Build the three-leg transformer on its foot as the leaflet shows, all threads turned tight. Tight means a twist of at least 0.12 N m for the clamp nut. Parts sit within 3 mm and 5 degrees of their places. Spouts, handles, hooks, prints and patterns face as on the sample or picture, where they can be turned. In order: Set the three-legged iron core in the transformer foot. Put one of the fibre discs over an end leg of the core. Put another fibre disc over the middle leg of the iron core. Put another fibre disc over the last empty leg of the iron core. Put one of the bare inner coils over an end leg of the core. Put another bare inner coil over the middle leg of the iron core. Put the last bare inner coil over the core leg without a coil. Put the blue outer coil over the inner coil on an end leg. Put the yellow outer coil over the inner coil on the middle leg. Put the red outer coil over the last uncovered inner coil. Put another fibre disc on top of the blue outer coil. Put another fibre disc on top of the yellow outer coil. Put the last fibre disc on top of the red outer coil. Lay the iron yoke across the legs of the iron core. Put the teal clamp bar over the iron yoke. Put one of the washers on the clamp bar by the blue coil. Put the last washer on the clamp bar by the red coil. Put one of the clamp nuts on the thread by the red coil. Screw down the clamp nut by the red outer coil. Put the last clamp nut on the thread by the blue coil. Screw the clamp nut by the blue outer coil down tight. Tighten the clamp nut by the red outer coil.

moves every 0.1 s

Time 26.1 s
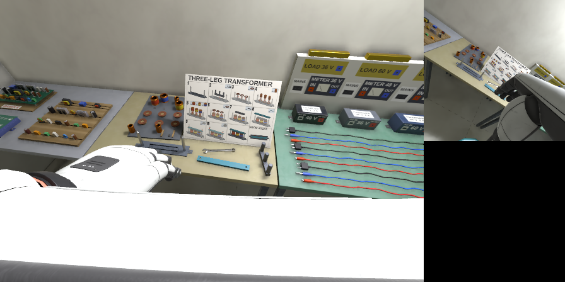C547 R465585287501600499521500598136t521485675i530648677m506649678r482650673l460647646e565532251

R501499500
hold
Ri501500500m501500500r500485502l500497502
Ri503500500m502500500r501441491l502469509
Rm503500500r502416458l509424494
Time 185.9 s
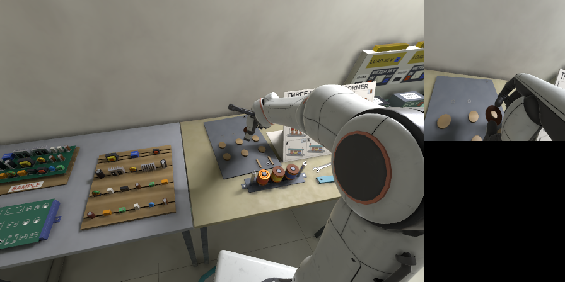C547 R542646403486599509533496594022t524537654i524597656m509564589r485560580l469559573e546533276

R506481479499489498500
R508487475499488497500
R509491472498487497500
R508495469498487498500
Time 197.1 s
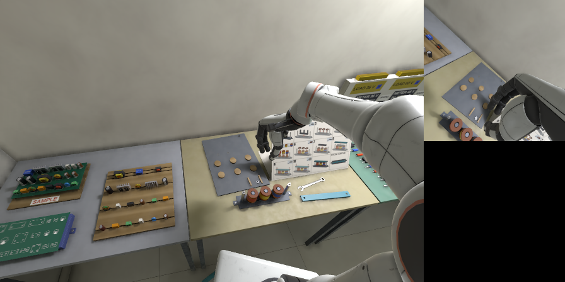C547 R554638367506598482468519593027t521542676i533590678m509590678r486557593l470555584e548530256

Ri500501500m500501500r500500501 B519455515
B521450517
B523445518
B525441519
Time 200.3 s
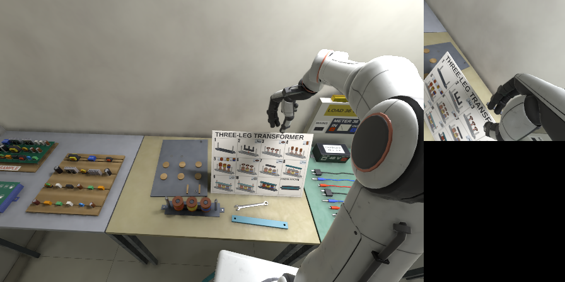C547 R569630398505598480467520592028t521542676i533591678m509591678r486557594l469555585e555536284

R516515546
R513521545
R509527543
R506534538
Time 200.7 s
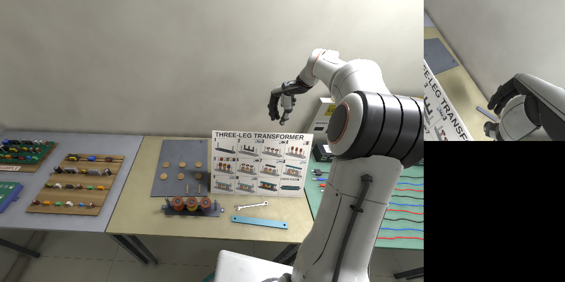C547 R575639417505598480467521592028t521542676i533591678m509591678r486557594l469555585e561548304

R503540533
R500544527
R498547521
R498549515
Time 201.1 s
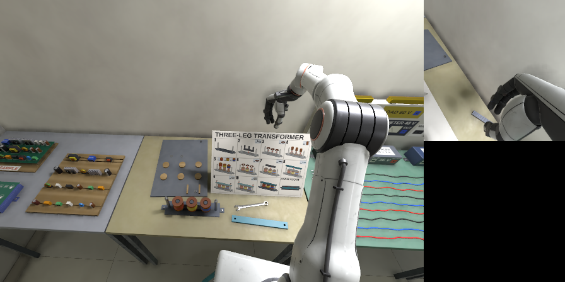C547 R575658430505598480467521592028t521542676i533591678m509591678r486557594l469555585e563561317

R497551512
R497552508
R497552505
R498549503501499500500
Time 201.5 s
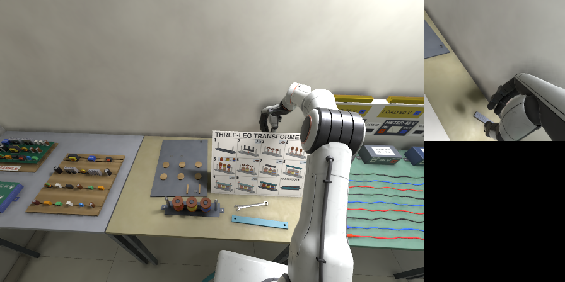C547 R575681434506598480468520592028t521542676i533591678m509591678r486557594l469555585e565572324

R498546501
R499537500
R499526499
R499512499
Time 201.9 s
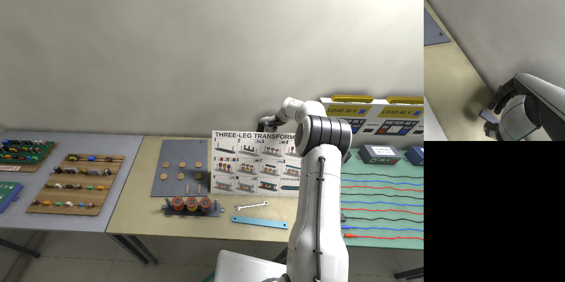C547 R574697435506598480467520592028t521542676i533591678m509591678r486557594l469555585e565580329

R500504498
hold
R500499499
R499500500501500500500
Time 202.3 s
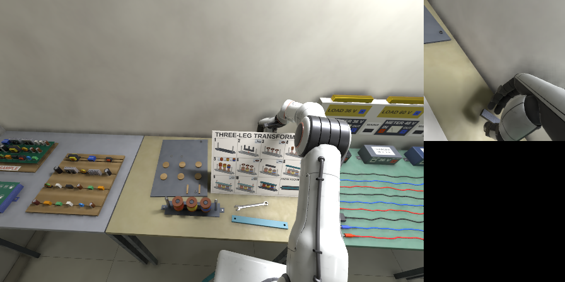C547 R574698435506598481467520592028t521542676i533591678m509591678r486557594l469555585e565580329

R499505501502500500500
R499512502503500501500
R499516502
R500516500502500501500
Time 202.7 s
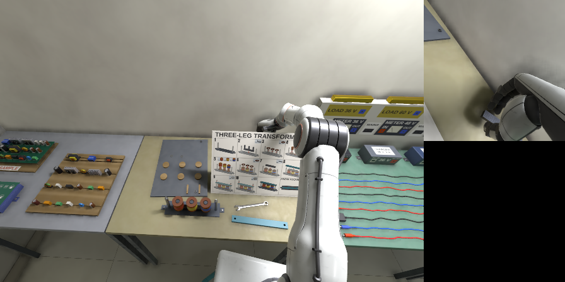C547 R574703436505599483466517593028t521542676i533591678m509591678r486557594l469555585e566582330

R500512500
R500510498
R500505499
hold
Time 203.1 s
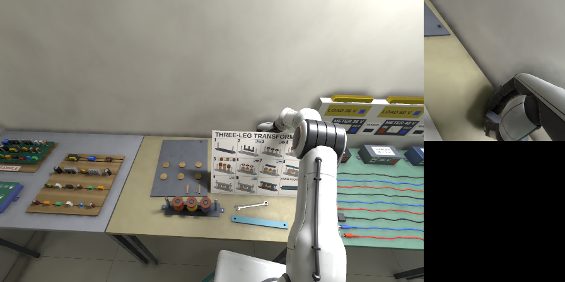C547 R573708436504599485466516593028t521542676i533590678m509591678r486557594l469555585e566585331

hold
Rt500504500i500496500m500496500
hold
Ri500496500m500496500
Rt500503500i500501500m500495500
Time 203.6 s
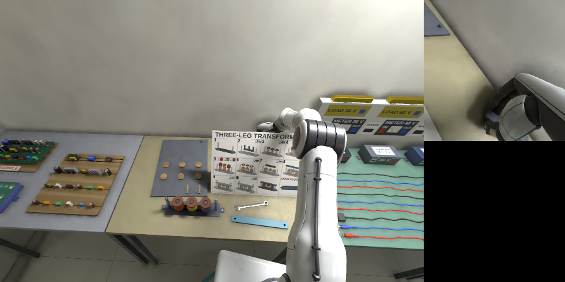C547 R573708436504599485466516593021t522546676i533587678m509588678r486557594l469555585e566585331

Rt500503500i500501500
Rt500503500m499500500
Rt500501500i500499500m500499500
Rt501507498i500496499m500496498r500501497l501500497
